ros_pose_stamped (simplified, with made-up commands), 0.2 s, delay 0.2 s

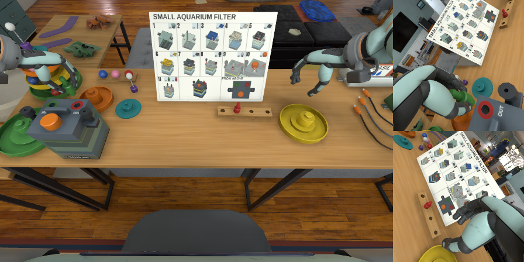R 431 -266 231, 0 0 -100, 89 45 0, 37, tips 13 15 104, 20 64 105, 5 64 105. L 444 335 218, 0 -1 -100, -84 55 -1, 16, tips 13 -23 104, 21 -52 106, 6 -53 105. Base. Head 0 54. Camera 90 0 544, 55 0 -84, 0 -100 0
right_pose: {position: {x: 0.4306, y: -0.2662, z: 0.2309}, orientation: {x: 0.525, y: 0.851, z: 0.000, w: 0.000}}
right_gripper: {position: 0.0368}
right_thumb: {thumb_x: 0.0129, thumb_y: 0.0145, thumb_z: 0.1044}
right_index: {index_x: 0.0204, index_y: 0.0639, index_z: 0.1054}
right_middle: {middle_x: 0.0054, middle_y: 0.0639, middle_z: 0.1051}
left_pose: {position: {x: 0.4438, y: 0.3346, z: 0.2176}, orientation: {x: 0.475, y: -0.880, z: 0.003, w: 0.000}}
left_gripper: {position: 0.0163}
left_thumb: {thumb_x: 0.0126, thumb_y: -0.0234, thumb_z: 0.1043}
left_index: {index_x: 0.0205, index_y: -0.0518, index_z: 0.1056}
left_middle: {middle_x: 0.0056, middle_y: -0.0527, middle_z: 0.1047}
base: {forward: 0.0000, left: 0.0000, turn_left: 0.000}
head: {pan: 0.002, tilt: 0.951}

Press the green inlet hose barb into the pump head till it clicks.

right_pose: {position: {x: 0.4307, y: -0.2661, z: 0.2309}, orientation: {x: 0.525, y: 0.851, z: -0.001, w: 0.001}}
right_gripper: {position: 0.0365}
right_thumb: {thumb_x: 0.0131, thumb_y: 0.0146, thumb_z: 0.1044}
right_index: {index_x: 0.0204, index_y: 0.0640, index_z: 0.1054}
right_middle: {middle_x: 0.0053, middle_y: 0.0639, middle_z: 0.1051}
left_pose: {position: {x: 0.4299, y: 0.4091, z: 0.2095}, orientation: {x: 0.418, y: -0.909, z: 0.002, w: 0.000}}
left_gripper: {position: 0.0018}
left_thumb: {thumb_x: 0.0166, thumb_y: -0.0444, thumb_z: 0.0973}
left_index: {index_x: 0.0182, index_y: -0.0400, index_z: 0.1015}
left_middle: {middle_x: 0.0051, middle_y: -0.0439, middle_z: 0.1008}
base: {forward: 0.0000, left: 0.0001, turn_left: 0.000}
head: {pan: -0.001, tilt: 0.949}
